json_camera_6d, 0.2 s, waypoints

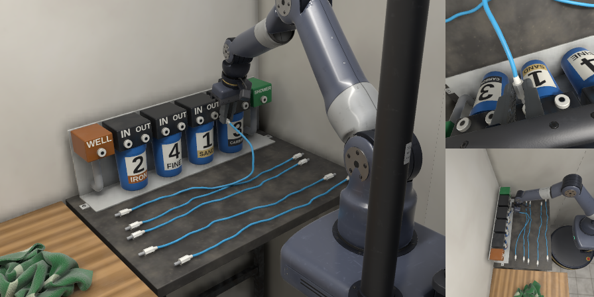R 11 -90 1537, -14 77 63, -78 30 -55, 14. Base. Camera 1557, -4 -90 -43
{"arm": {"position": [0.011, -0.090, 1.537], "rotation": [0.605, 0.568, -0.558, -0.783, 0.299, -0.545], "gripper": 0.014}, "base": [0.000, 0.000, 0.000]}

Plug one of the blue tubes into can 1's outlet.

{"arm": {"position": [0.007, -0.092, 1.539], "rotation": [0.613, 0.455, -0.646, -0.788, 0.297, -0.539], "gripper": 0.000}, "base": [0.000, 0.000, 0.000]}
